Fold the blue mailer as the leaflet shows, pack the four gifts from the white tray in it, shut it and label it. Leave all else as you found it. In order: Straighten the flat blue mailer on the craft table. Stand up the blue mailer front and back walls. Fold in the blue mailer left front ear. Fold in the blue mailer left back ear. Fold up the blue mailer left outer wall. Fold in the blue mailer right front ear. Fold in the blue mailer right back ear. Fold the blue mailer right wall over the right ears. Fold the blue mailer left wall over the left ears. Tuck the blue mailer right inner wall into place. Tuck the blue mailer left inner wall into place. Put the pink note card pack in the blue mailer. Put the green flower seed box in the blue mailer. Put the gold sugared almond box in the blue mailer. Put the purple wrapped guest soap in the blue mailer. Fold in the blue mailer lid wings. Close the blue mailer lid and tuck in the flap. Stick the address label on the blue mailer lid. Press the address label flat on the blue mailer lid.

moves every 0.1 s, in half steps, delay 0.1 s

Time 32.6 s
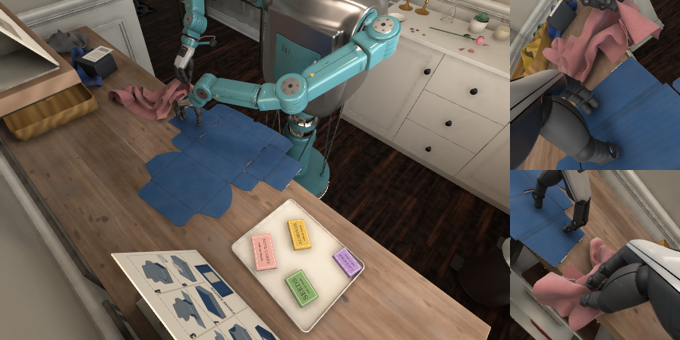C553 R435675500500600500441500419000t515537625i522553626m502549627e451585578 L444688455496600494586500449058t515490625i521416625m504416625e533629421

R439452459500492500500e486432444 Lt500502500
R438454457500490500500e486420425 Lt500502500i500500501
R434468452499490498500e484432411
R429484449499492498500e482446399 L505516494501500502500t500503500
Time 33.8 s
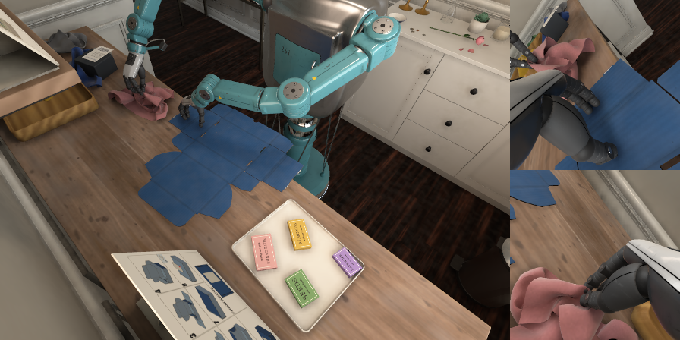C553 R394669470501600501456501410000t515538625i521553626m502549627e441572523 L448688455494600494581501441059t512490624i521414626m504416625e535631416

R492532496e486532509 L515516500t505506500
R495528497m503487492e487530511 L510516499t506506500
R497518499t503527488i498483492m502493494 Lt506505500i501503500
Rt501509495i499498497m501504498 Lt506504500
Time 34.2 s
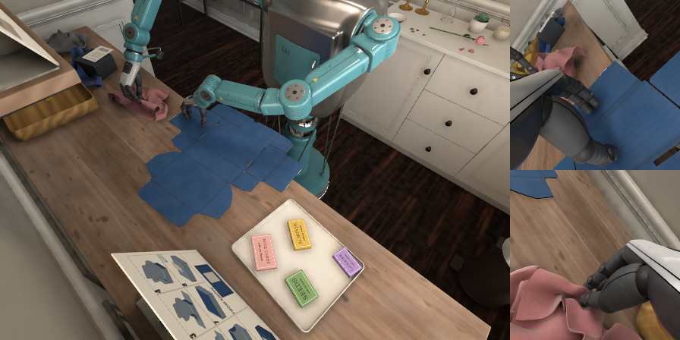C553 R393676469500600500455500410000t515538625i521552626m503549627e439577525 L449688456495600495579501438062t513492624i521414625m504416625e535631416

Rt500496499i500511501m501512500 Lt506503500i501504500
Rt500494499i500509499m501511499
Rt500492501i500508500m501509500 Lt506502501
Rt500496500i500502499m501502499 Lt506501501
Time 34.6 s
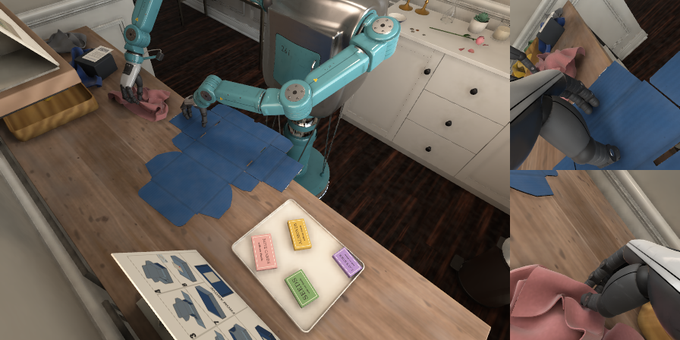C553 R393676469500600500455500411011t515535624i521561626m504561625e439577525 L449688456495600495579501438063t514493624i521414625m504416625e536631416

Rt500499500 Li501504500
Rt500497500i500502500m500502500 Lt506500500
Rt500493500i500506500m500506500 Lt504500500i500503500
Lt502495500i500504500m500501500
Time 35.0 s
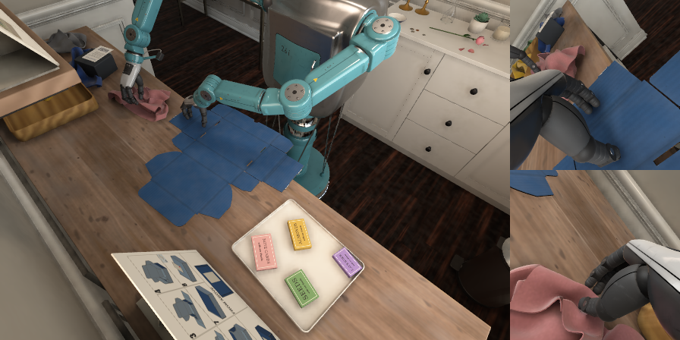C553 R393676469500600500455500411020t515530624i521564625m504564625e439577525 L449688456495600495579501438062t515493624i522416625m504416625e535631416

Lt501491500i499506500m500503499
L506516498500500500500t501492500i500505500m500502499
Lt502494500i500504500m500501500
R497502499t500497500i500503500m500503500 Lt502495500i500502500m500499500
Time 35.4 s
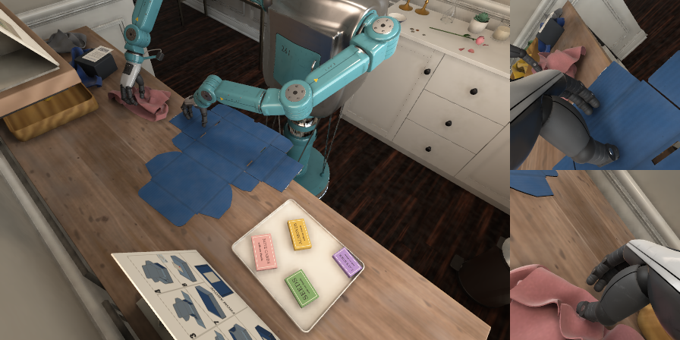C553 R393676469500600500455500411027t515526624i521568625m505568625e439577525 L450688456495600495579501438059t514491624i521417625m504418625e536631415

Rt500493500i500507500m500507500 Lt502496500
Lt501497500i500501500m500499500
hold
Ri500502500 Lt501498500
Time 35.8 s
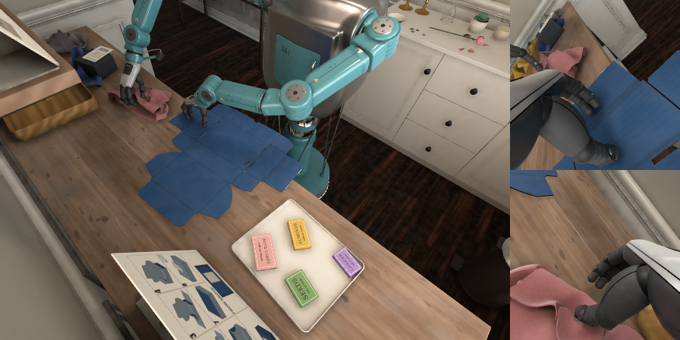C553 R393676469500600500455500411041t515519624i521575625m504575625e439578525 L450688456495600495579501438059t514492624i521417625m504417625e536631415

Li500500501m500499500
R500496500500498500500t500497500i500503500m500503500
R507470502500494500500t500496500i500503500m500504500
R515444501500488500500m500503500 Li500499500
R525446500500480500500t500497500i500502500m500502500e516458522
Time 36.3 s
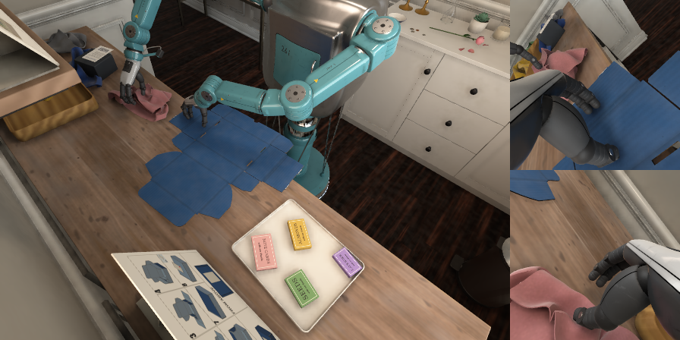C553 R395670469500600500459500409047t515516624i521578625m504578625e441572526 L450688456494600495578502438060t514492624i521417626m504416625e536631415

R535464497502474499500t500497500i500503500m500502500e508476525
R539476496501470497500m500502500e506484525 Lt502499501
R539476496499468498500t500498500i500502500m500502500e505486523
R541474495499470498500t500498500i500502500m500502500e503490524
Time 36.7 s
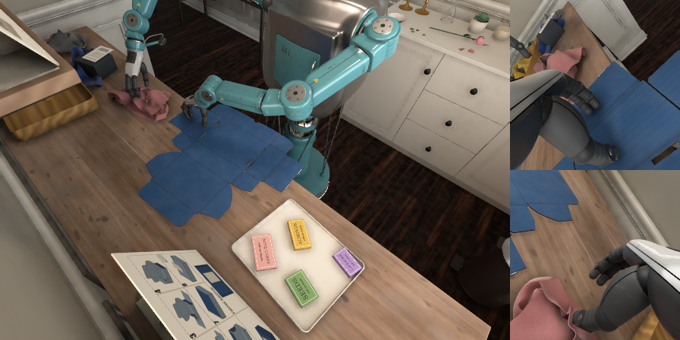C553 R403663469500600500479500402052t515513624i521581625m504580625e442568531 L450688456494600495578501438060t513492624i521417625m504416625e536631415

R537476497500472500500e505490522
R522486497500482500500e504492513
Re501498504
hold
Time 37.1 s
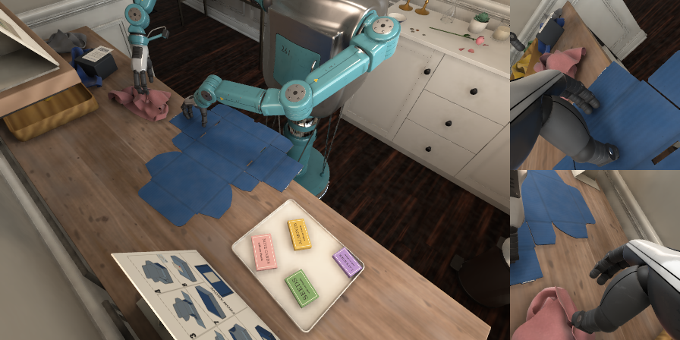C553 R408659468500600500493500400055t515512624i521582625m504582625e443567535 L450688456495600495578501438060t514492624i521417625m504416625e536631415

R498502501
Lt502498500
hold
Re497504505
Re493514517
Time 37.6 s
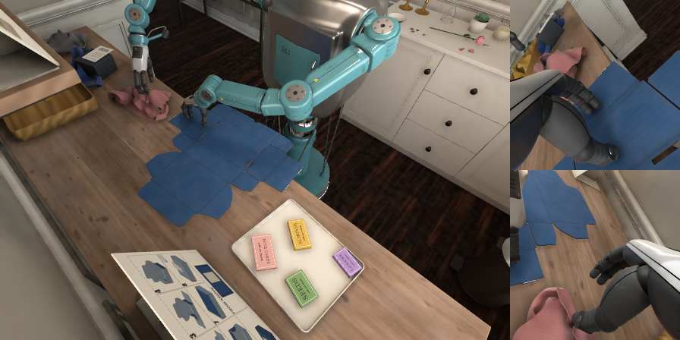C553 R408659468500600500492500400055t515512624i521582625m504582625e443567535 L450688456494600495578501438060t514491624i521417625m504416625e536631415

Re490522526
Re490524528
Re490526528
R499502498e490528528
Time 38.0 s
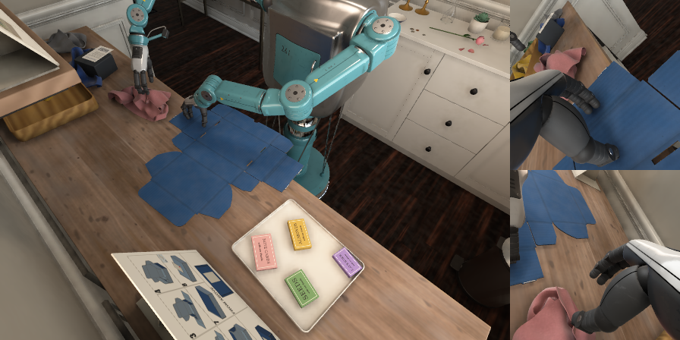C553 R408659468500600500492500400055t515512624i521582625m504582625e441572541 L450688456494600495578501438060t514492624i521417625m504416625e536631415

Re490532528
Re492532528
Re492536528
Re491538526
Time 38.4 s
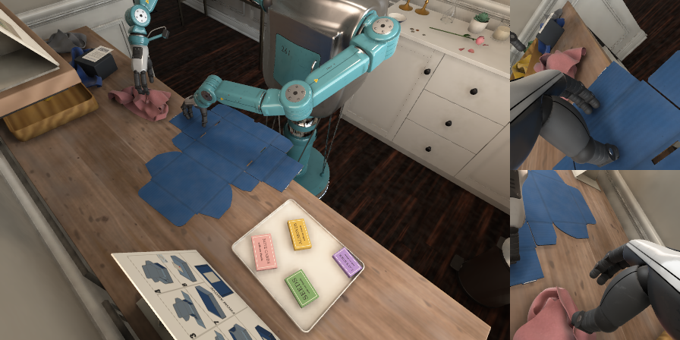C553 R408659468500600500492500400055t515512624i521582625m504582625e439578547 L450688456494600495578501438060t514492624i521417625m504416625e536631415

Re493538525
Re493544525
Re493548523
Re496544520 Le504508501
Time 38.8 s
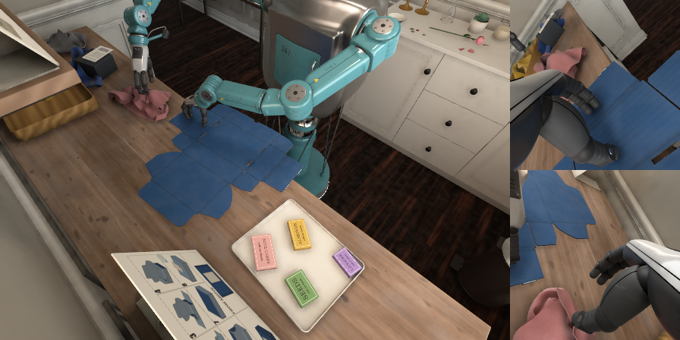C553 R408659468500600500492500400055t515512624i521582625m504582625e438587552 L450688456494600495578501438060t514492624i521417625m504416625e536631415

Re499544517
hold
Re499516504
hold
